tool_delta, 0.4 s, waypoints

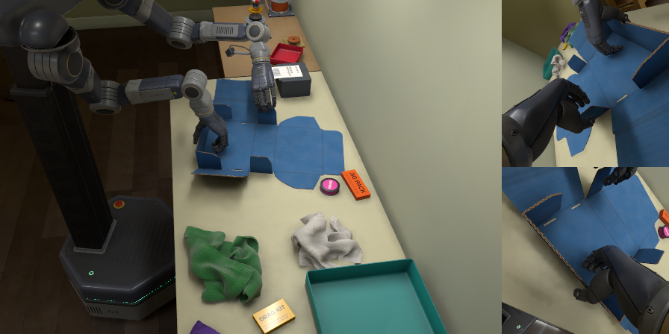R -141 1006 1164, -39 92 -6, 90 40 16, 48, tips 15 14 125, 20 76 125, 4 77 125, -13 80 121, -28 82 109. L 43 959 1299, 21 97 -10, 11 8 99, 28, tips 15 -26 125, 21 -68 125, 4 -68 125, -12 -69 122, -27 -71 109. Base. Camera 1034, 0 69 72, 100 0 0

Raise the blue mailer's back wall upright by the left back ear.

R500504522507499499516t501503499i503530498m501509501r500500500l500500500 L495500523500500501486t500491500i500507500m500508500r500508500l500507500 B500500500
